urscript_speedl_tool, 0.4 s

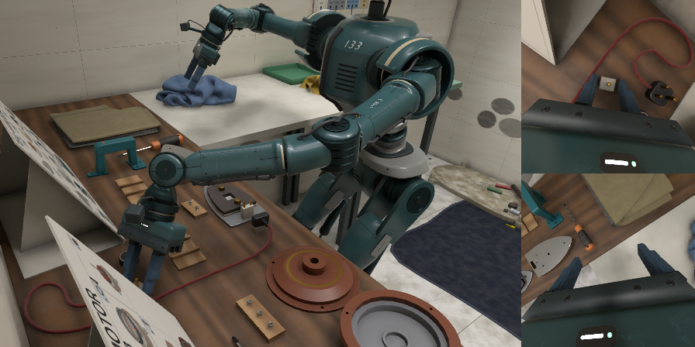R -203 377 1287, -47 87 -13, -26 0 97, 100. L -195 534 562, -24 87 -44, -88 1 48, 37. Base. Camera 558, 2 48 88, 100 -4 0

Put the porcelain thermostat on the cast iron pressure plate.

speedl(in_tool([0.000, 0.000, 0.000, 0.00, 0.00, 0.00]), a=5) # right
rq_move(22) # right
speedl(in_tool([0.000, 0.000, 0.000, 0.00, 0.00, 0.00]), a=5) # left
rq_move(220) # left
set_base([0.000, 0.000, 0.000])
